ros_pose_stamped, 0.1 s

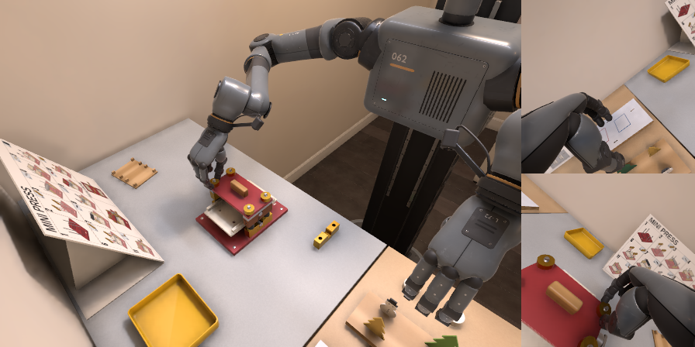R 542 -294 114, 1 -1 -100, 100 5 1, 7, tips 13 30 123, 25 61 125, 6 44 67, -13 40 59. L 535 217 255, 0 -1 -100, -100 0 0, 58, tips 17 -10 124, 27 -84 125, 6 -84 124, -16 -85 121. Base. Camera 848 212 666, -50 -53 -68, -71 71 -3
right_pose: {position: {x: 0.5420, y: -0.2939, z: 0.1141}, orientation: {x: 0.690, y: 0.724, z: 0.000, w: 0.004}}
right_gripper: {position: 0.0066}
right_thumb: {thumb_x: 0.0130, thumb_y: 0.0298, thumb_z: 0.1229}
right_index: {index_x: 0.0248, index_y: 0.0614, index_z: 0.1246}
right_middle: {middle_x: 0.0056, middle_y: 0.0442, middle_z: 0.0669}
right_ring: {ring_x: -0.0133, ring_y: 0.0402, ring_z: 0.0589}
left_pose: {position: {x: 0.5351, y: 0.2171, z: 0.2554}, orientation: {x: 0.707, y: -0.707, z: 0.004, w: 0.003}}
left_gripper: {position: 0.0577}
left_thumb: {thumb_x: 0.0170, thumb_y: -0.0096, thumb_z: 0.1238}
left_index: {index_x: 0.0269, index_y: -0.0836, index_z: 0.1249}
left_middle: {middle_x: 0.0056, middle_y: -0.0840, middle_z: 0.1243}
left_ring: {ring_x: -0.0160, ring_y: -0.0845, ring_z: 0.1211}
base: {forward: 0.0000, left: 0.0000, turn_left: 0.000}

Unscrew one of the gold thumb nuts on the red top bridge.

right_pose: {position: {x: 0.5434, y: -0.2955, z: 0.1140}, orientation: {x: 0.586, y: 0.810, z: 0.000, w: 0.004}}
right_gripper: {position: 0.0000}
right_thumb: {thumb_x: 0.0220, thumb_y: 0.0598, thumb_z: 0.1109}
right_index: {index_x: 0.0229, index_y: 0.0321, index_z: 0.1098}
right_middle: {middle_x: 0.0056, middle_y: 0.0442, middle_z: 0.0649}
right_ring: {ring_x: -0.0133, ring_y: 0.0413, ring_z: 0.0573}
left_pose: {position: {x: 0.5352, y: 0.2169, z: 0.2554}, orientation: {x: 0.707, y: -0.707, z: 0.003, w: 0.002}}
left_gripper: {position: 0.0578}
left_thumb: {thumb_x: 0.0171, thumb_y: -0.0092, thumb_z: 0.1238}
left_index: {index_x: 0.0267, index_y: -0.0838, index_z: 0.1249}
left_middle: {middle_x: 0.0056, middle_y: -0.0835, middle_z: 0.1246}
left_ring: {ring_x: -0.0163, ring_y: -0.0843, ring_z: 0.1211}
